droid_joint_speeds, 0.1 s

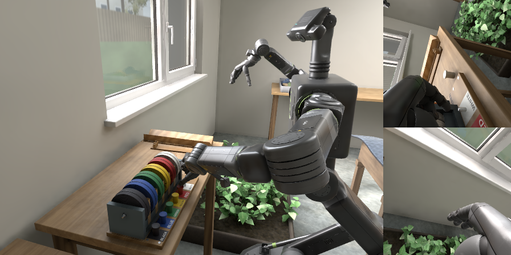R joints 116 98 -73 123 -99 99 -136, 329 -470 305, 0 0 -100, 91 -42 0, 96, tips 15 -12 123, 21 106 124, 4 106 125, -13 107 122, -28 104 102. L joints 97 76 -116 118 122 -21 -95, 432 228 60, 56 -14 -82, 8 99 -11, 19, tips 11 -23 124, 15 -71 126, 6 -43 74, -10 -40 66, -22 -39 60. Torso joints 254. Base. Camera 191 988 534, 26 -91 -33, -96 -28 1

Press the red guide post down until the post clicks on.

[0.00, 0.00, 0.00, 0.00, 0.00, 0.00, 0.00, 0.00, 0.000, 0.000, 0.000, 0.000, 0.000, 0.000, 0.000, 0.000, 0.000, 0.000, 0.000, 0.000, 0.000, 0.000, 0.000, -0.14, 0.05, 0.02, 0.00, 0.07, 0.06, -0.18, 0.80, 0.002, -0.012, -0.004, 0.000, 0.000, 0.000, 0.000, 0.000, 0.000, 0.000, 0.000, 0.000, 0.000, 0.000, 0.000, -0.001, 0.000, 0.000, 0.00]
